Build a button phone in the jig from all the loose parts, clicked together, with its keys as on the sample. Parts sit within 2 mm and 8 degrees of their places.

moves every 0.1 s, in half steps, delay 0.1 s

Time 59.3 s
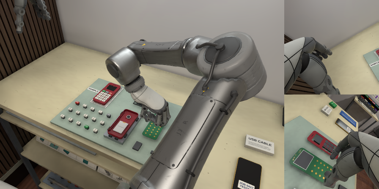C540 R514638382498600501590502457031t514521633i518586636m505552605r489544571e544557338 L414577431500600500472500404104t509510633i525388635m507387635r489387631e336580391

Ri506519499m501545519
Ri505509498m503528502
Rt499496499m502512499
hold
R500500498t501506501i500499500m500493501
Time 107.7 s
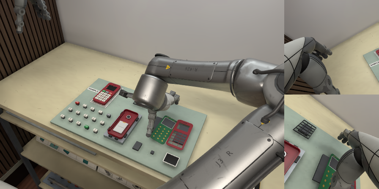C540 R518642388499600498549502587104t506462616i525643612m506643612r488643608e564555313 L414577431500600500472500404104t509510633i525388635m507387635r489387631e336580391

R500500498t501507507i500494506m500494506r500494506
R500502498t501511509i500491508m500491508r500491508
R501506496t501510507i500489509m500489509r500490510
R501508496t500505504i500490509m500489509r500490509
R498510498i500496504m500496504r500495504
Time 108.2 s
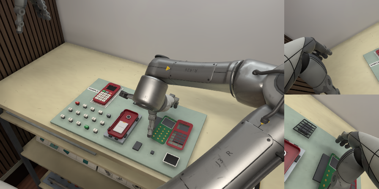C540 R518643388499600498549503587104t507473624i525632622m506632622r489633618e564555313 L414577431500600500472500404104t509510633i525388635m507387635r489387631e336580391

R498510498i500496503m500496503r500496503
R498510498t500501500r500498501
R498510498
R498508498t500500499m500501500
R501506496t499503501i500496502m500498501
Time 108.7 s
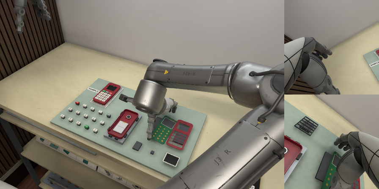C540 R518646388499600498549502587104t507475626i525627626m506627626r489627622e564557315 L414577431500600500472500404104t509510633i525388635m507387635r489387631e336580391

Rt500501500i501500500m500500501
Rt500499500i500501500
Rt500499499i500502499m500501500
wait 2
R498500498t500502501i500497502m500497502r500497502
R498502498t500503501i500498501m500498500
R498504498t500508503i500496502m500497501
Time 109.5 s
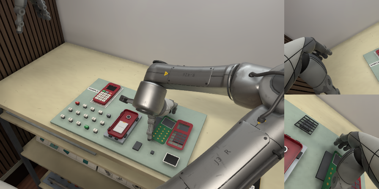C540 R518647388499600498549502587104t507477626i525626626m506626627r489627623e564557315 L414577431500600500472500404104t509510633i525388635m507387635r489387631e336580391

R500506498500498500500t500500499i500501500m500499500r500499501
R500506498t499503501i500497501m500498501
R498504498502498498500t500497499i500500501m500500501
R498502498m500500501e494498507
Ri500501500
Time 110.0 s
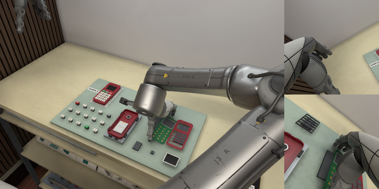C540 R518649388499600498548502588104t508481628i525622628m506623628r489624625e564558316 L414577431500600500472500404104t509510633i525388635m507387635r489387631e336580391

hold
R500500498
hold
hold
hold
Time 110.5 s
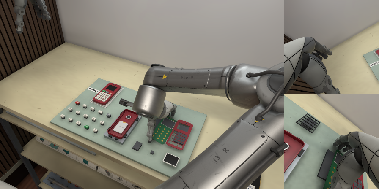C540 R518649388500600499548501588104t508479627i525623628m506624629r489624625e563558316 L414577431500600500472500404104t509510633i525388635m507387635r489387631e336580391

R498498498t500502500i500496502m500496502r500496502
Rt500503502i500495503m500495503r500495503
R498498498t500504503
Rt500504501i500499500m500499500
Rt500504500m500500499r500496502
Rt500503499r500497502
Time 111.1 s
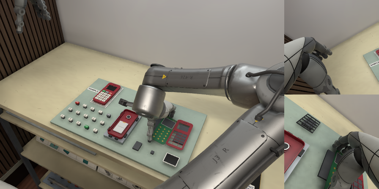C540 R517649388500600499548501588104t508482629i525619631m506621631r489619628e563558316 L414577431500600500472500404104t509510633i525388635m507387635r489387631e336580391

Rt500503501i500498501m500496501r500495503
R500500500t499503502m500495502
Rt499503502r500497501
Rt499503501m500497501
Rt500502500m500501500r500499500
